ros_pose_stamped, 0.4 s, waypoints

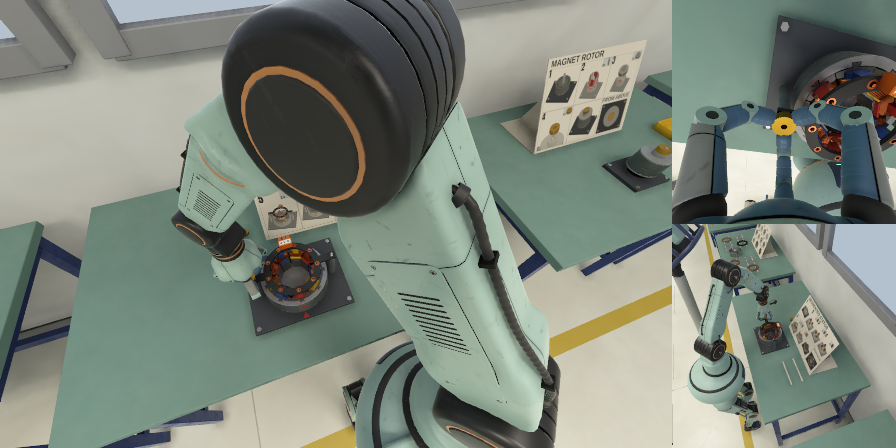R 339 290 98, 0 -1 -100, -31 -95 1, 20, tips 0 -18 132, 16 9 132, -15 9 132. Base. Camera 36 187 698, 53 -18 -83, -32 -95 0
pose: {position: {x: 0.3387, y: 0.2896, z: 0.0981}, orientation: {x: 0.988, y: -0.155, z: 0.002, w: 0.006}}
gripper: {position: 0.0202}
thumb: {thumb_x: 0.0000, thumb_y: -0.0184, thumb_z: 0.1317}
index: {index_x: 0.0160, index_y: 0.0090, index_z: 0.1320}
middle: {middle_x: -0.0152, middle_y: 0.0086, middle_z: 0.1322}
base: {forward: 0.0000, left: 0.0000, turn_left: 0.000}

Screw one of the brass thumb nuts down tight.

pose: {position: {x: 0.3390, y: 0.2907, z: 0.1000}, orientation: {x: 0.956, y: -0.294, z: 0.003, w: 0.006}}
gripper: {position: 0.0054}
thumb: {thumb_x: 0.0000, thumb_y: -0.0105, thumb_z: 0.1268}
index: {index_x: 0.0044, index_y: 0.0025, index_z: 0.1237}
middle: {middle_x: -0.0034, middle_y: 0.0007, middle_z: 0.1224}
base: {forward: 0.0001, left: 0.0000, turn_left: 0.000}
